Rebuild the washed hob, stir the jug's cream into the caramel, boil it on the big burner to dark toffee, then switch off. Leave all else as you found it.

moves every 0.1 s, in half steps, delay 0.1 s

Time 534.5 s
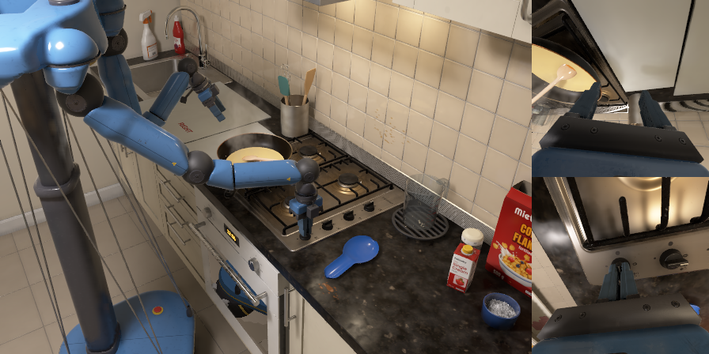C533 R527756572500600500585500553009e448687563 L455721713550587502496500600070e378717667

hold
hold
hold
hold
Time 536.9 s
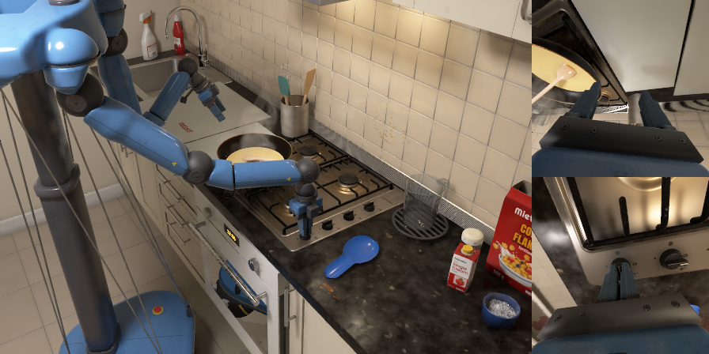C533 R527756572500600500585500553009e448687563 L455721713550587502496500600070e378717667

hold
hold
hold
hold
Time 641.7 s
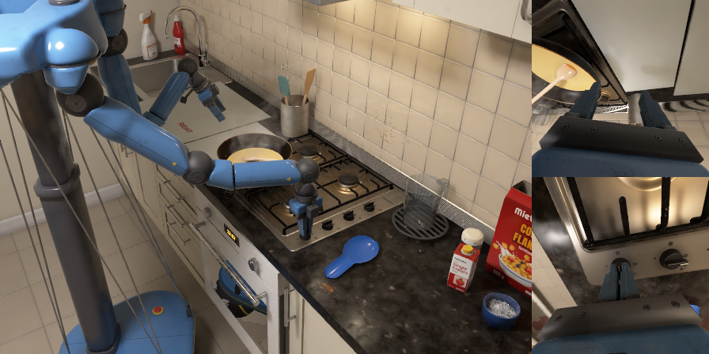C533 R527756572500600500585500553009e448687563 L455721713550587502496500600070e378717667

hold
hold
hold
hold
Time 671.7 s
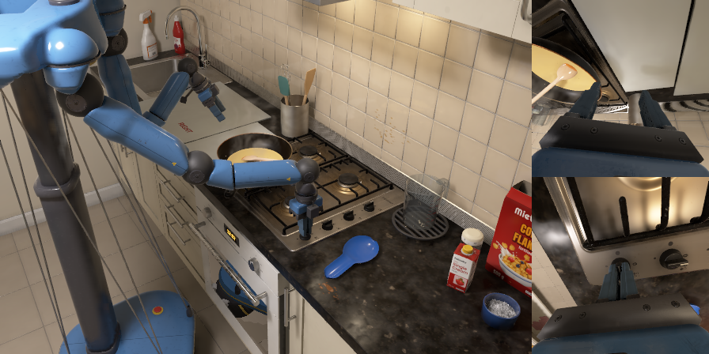C533 R527756572500600500585500553009e448687563 L455721713550587502496500600070e378717667

hold
hold
hold
hold
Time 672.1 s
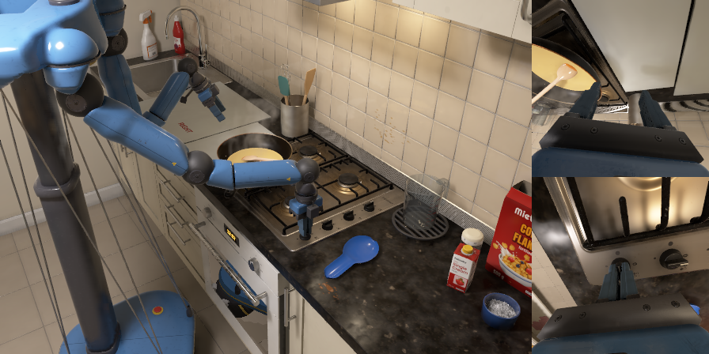C533 R527756572500600500585500553009e448687563 L455721713550587502496500600070e378717667

hold
hold
hold
hold
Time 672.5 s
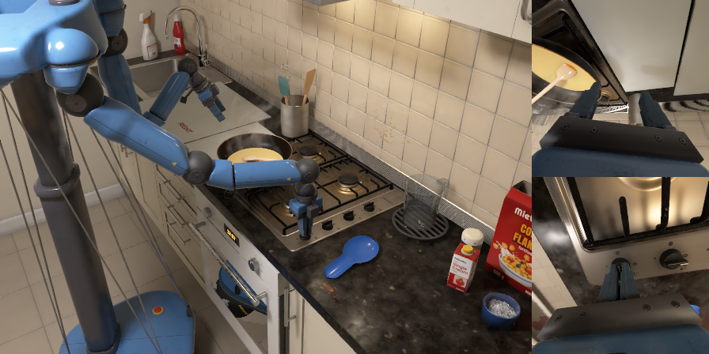C533 R527756572500600500585500553009e448687563 L455721713550587502496500600070e378717667

hold
hold
hold
hold
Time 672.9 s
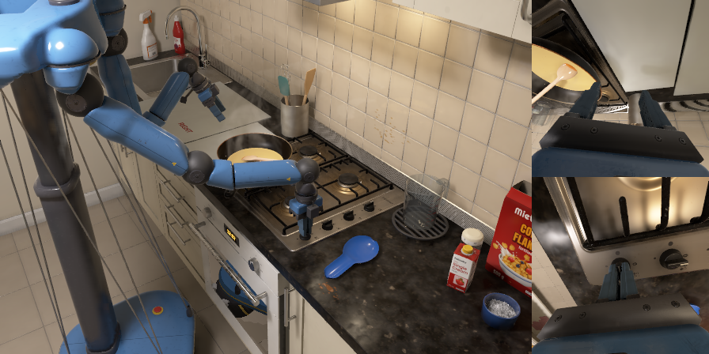C533 R527756572500600500585500553009e448687563 L455721713550587502496500600070e378717667

hold
hold
hold
hold
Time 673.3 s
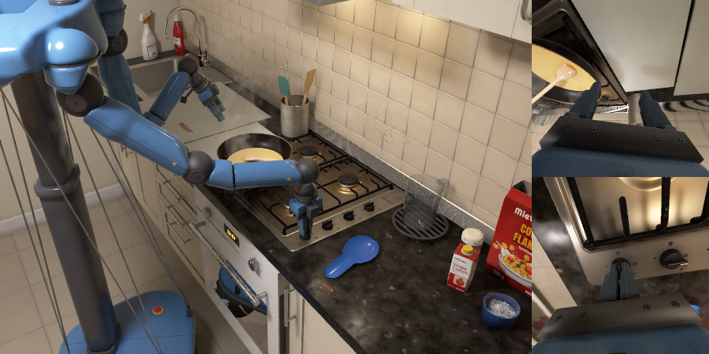C533 R527756572500600500585500553009e448687563 L455721713550587502496500600070e378717667

hold
hold
hold
hold
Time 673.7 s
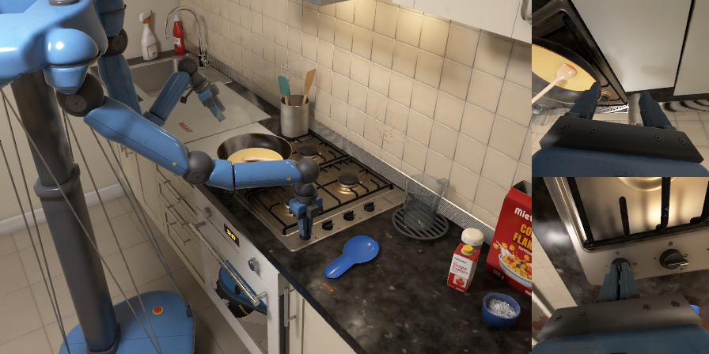C533 R527756572500600500585500553009e448687563 L455721713550587502496500600070e378717667

hold
hold
hold
hold
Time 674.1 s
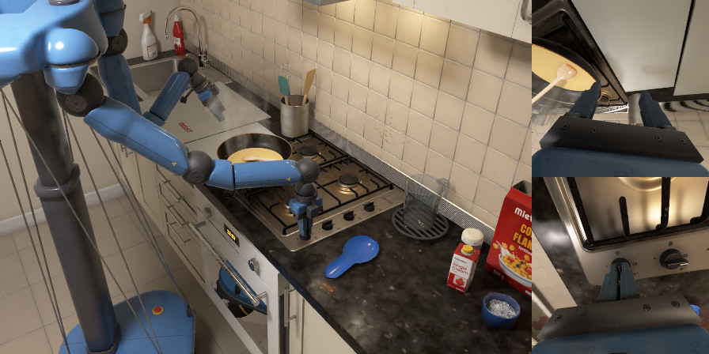C533 R527756572500600500585500553009e448687563 L455721713550587502496500600070e378717667

hold
hold
hold
hold
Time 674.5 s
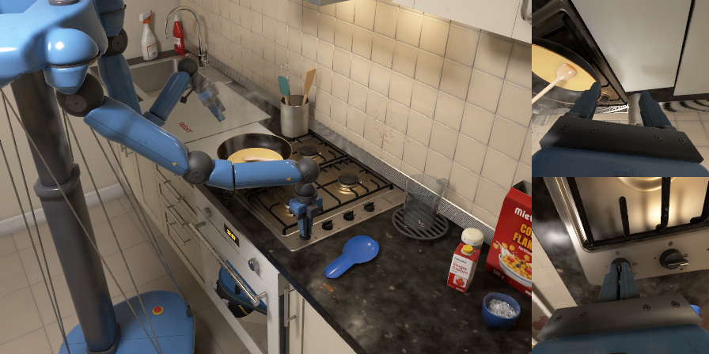C533 R527756572500600500585500553009e448687563 L455721713550587502496500600070e378717667

hold
hold
hold
hold
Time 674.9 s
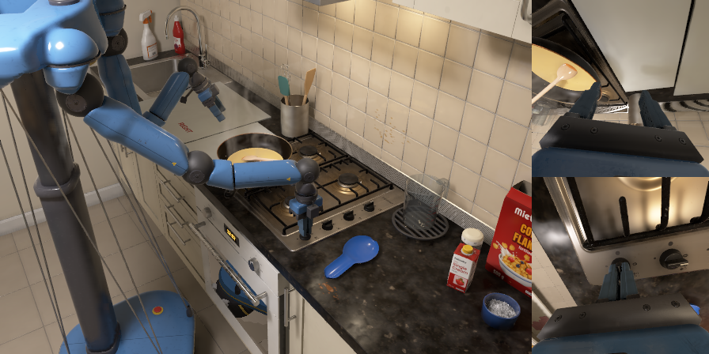C533 R527756572500600500585500553009e448687563 L455721713550587502496500600070e378717667

hold
hold
hold
hold
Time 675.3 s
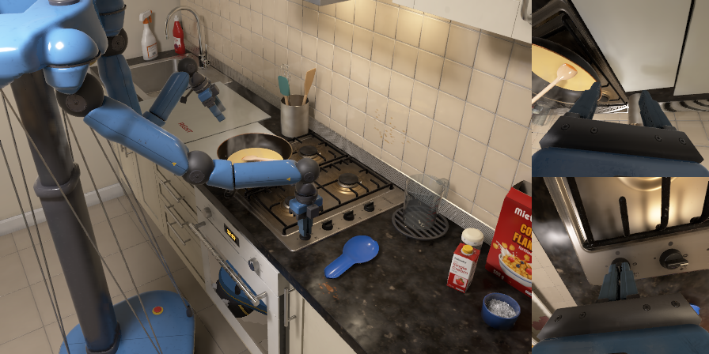C533 R527756572500600500585500553009e448687563 L455721713550587502496500600070e378717667

hold
hold
hold
hold
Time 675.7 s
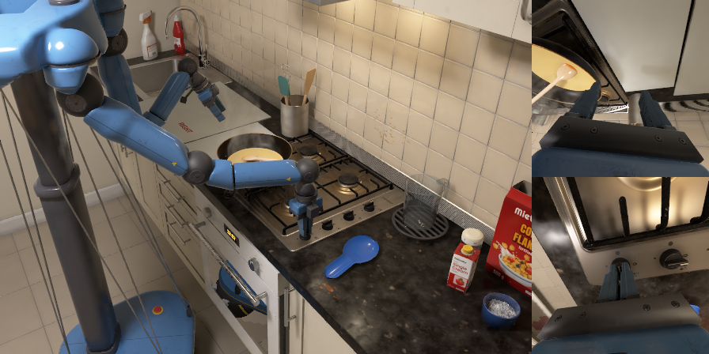C533 R527756572500600500585500553009e448687563 L455721713550587502496500600070e378717667

hold
hold
hold
hold
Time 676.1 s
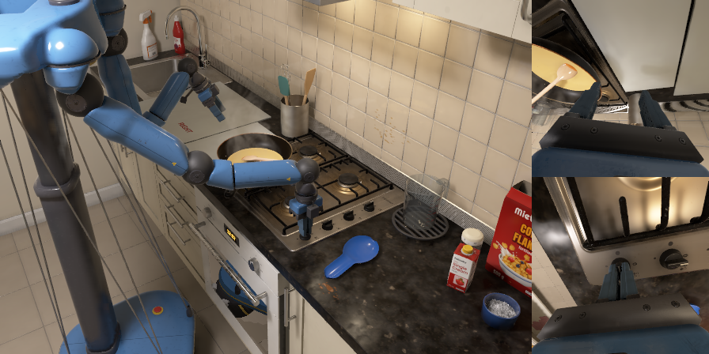C533 R527756572500600500585500553009e448687563 L455721713550587502496500600070e378717667

hold
hold
hold
hold
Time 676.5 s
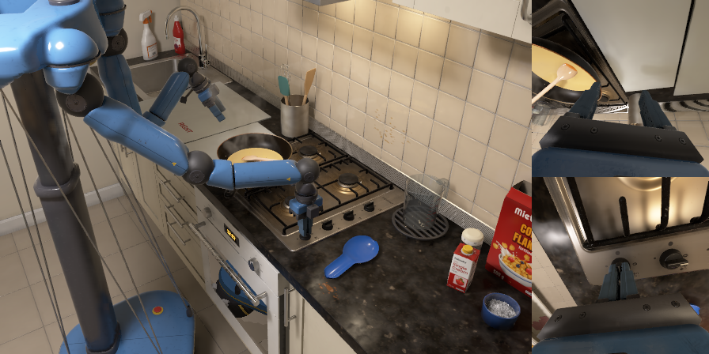C533 R527756572500600500585500553009e448687563 L455721713550587502496500600070e378717667

hold
hold
hold
hold
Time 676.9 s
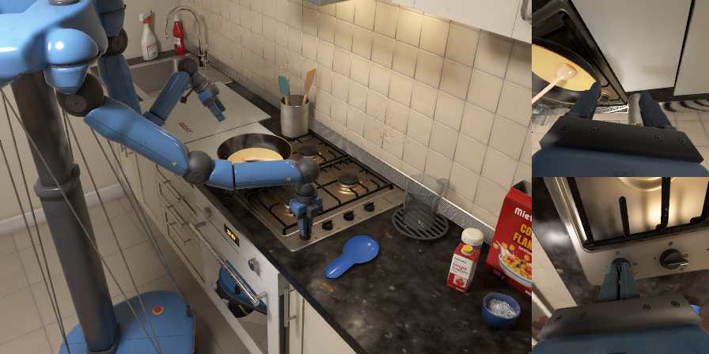C533 R527756572500600500585500553009e448687563 L455721713550587502496500600070e378717667

hold
hold
hold
hold
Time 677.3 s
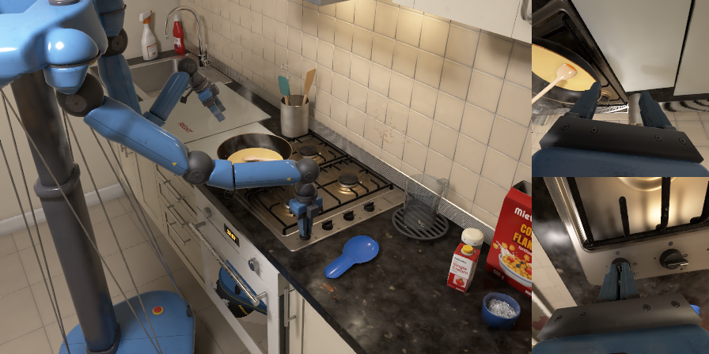C533 R527756572500600500585500553009e448687563 L455721713550587502496500600070e378717667

hold
hold
hold
hold
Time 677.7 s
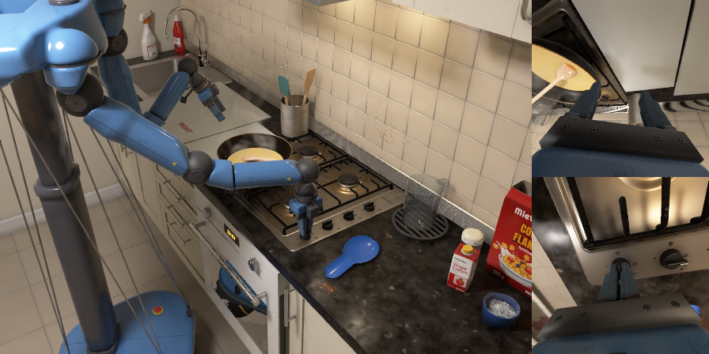C533 R527756572500600500585500553009e448687563 L455721713550587502496500600070e378717667

hold
hold
hold
hold
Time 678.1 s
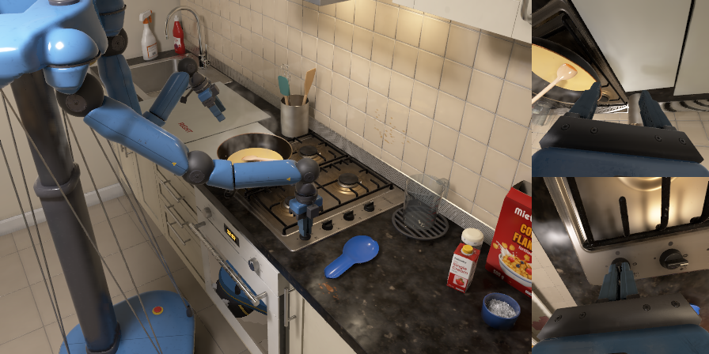C533 R527756572500600500585500553009e448687563 L455721713550587502496500600070e378717667

hold
hold
hold
hold
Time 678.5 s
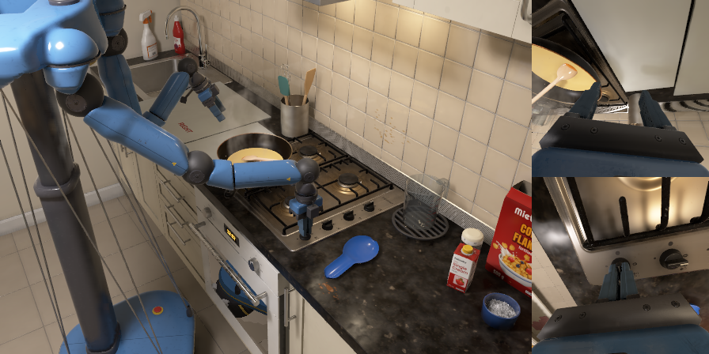C533 R527756572500600500585500553009e448687563 L455721713550587502496500600070e378717667

hold
hold
hold
hold
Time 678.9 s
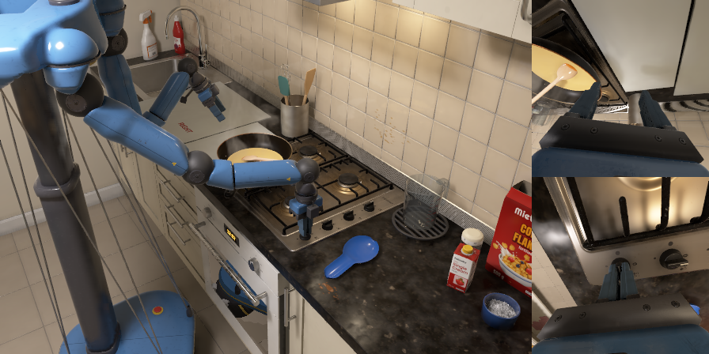C533 R527756572500600500585500553009e448687563 L455721713550587502496500600070e378717667

hold
hold
hold
hold
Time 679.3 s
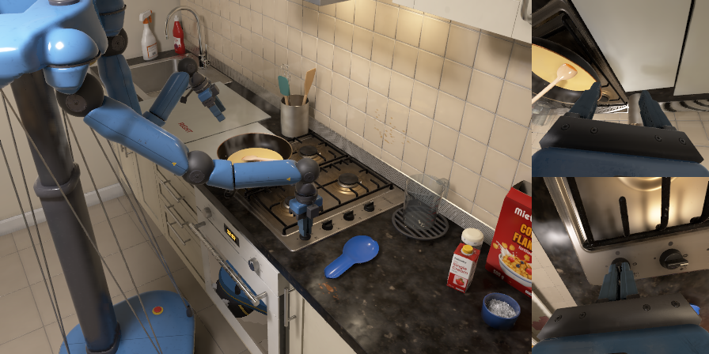C533 R527756572500600500585500553009e448687563 L455721713550587502496500600070e378717667

hold
hold
hold
hold
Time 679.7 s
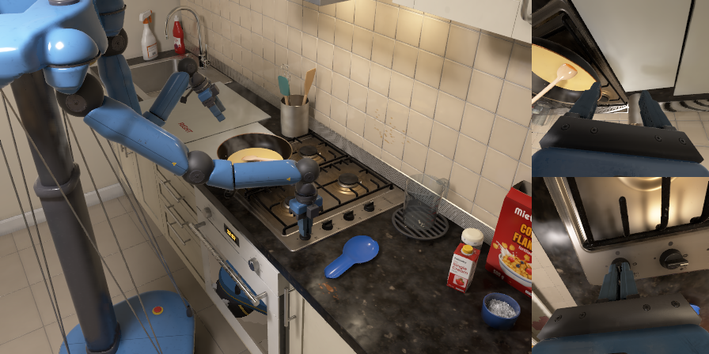C533 R527756572500600500585500553009e448687563 L455721713550587502496500600070e378717667

hold
hold
hold
hold
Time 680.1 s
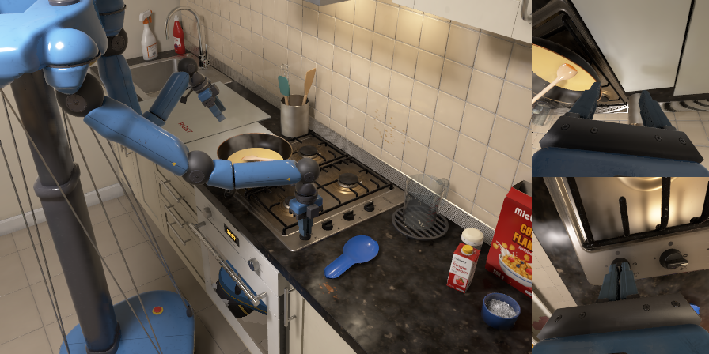C533 R527756572500600500585500553009e448687563 L455721713550587502496500600070e378717667

hold
hold
hold
hold
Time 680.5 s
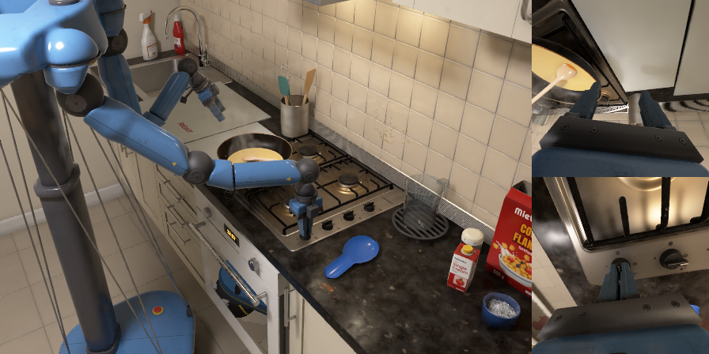C533 R527756572500600500585500553009e448687563 L455721713550587502496500600070e378717667

hold
hold
hold
hold
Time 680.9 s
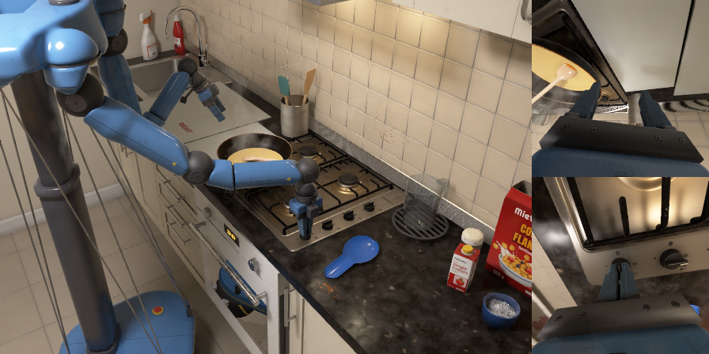C533 R527756572500600500585500553009e448687563 L455721713550587502496500600070e378717667

hold
hold
hold
hold
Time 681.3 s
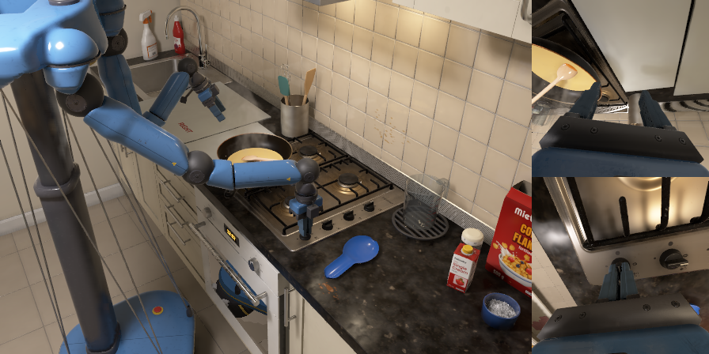C533 R527756572500600500585500553009e448687563 L455721713550587502496500600070e378717667

hold
hold
hold
hold
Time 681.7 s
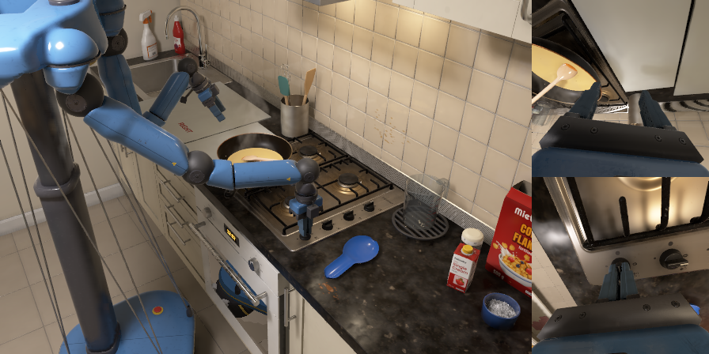C533 R527756572500600500585500553009e448687563 L455721713550587502496500600070e378717667

hold
hold
hold
hold
